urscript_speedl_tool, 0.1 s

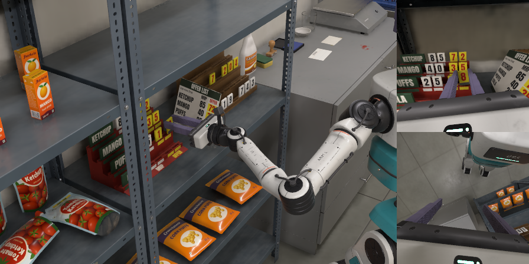R 713 694 1754, 0 100 0, -93 0 -37, 128. L -113 928 1544, -81 8 58, 57 -10 81, 31. Base. Camera 1040, -1 53 85, 100 3 0

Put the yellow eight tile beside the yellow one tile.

speedl(in_tool([0.000, 0.000, 0.000, 0.00, 0.00, 0.00]), a=5) # right
rq_move(0) # right
speedl(in_tool([-0.005, 0.000, 0.005, 0.00, 0.00, 0.00]), a=5) # left
rq_move(215) # left
set_base([0.000, 0.000, 0.00])
